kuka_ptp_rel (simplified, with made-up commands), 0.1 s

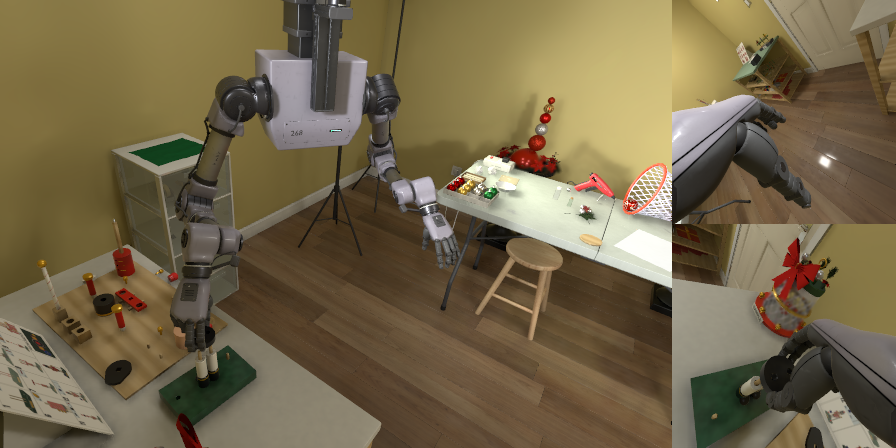R joints -7 24 115 5 -75 32, 442 -405 180, 0 0 -100, 93 -38 0, 51, tips 15 13 124, 23 79 126, 5 79 125, -12 43 56, -28 40 51. L joints -38 22 132 0 -52 15, 306 344 152, 10 12 -99, -99 6 -9, 96, tips 15 12 123, 26 -105 124, 5 -106 125, -16 -106 122, -40 -102 103. Torso joints 686. Base. Camera 1152 -432 898, -77 37 -51, 39 92 7

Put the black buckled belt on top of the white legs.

R: PTP_REL {A1 -0.29, A2 -0.03, A3 -0.63, A4 0.02, A5 1.44, A6 -0.41}
R: GRIP(36.1)
L: PTP_REL {A1 0.07, A2 -0.26, A3 0.00, A4 0.01, A5 -0.06, A6 -0.24}
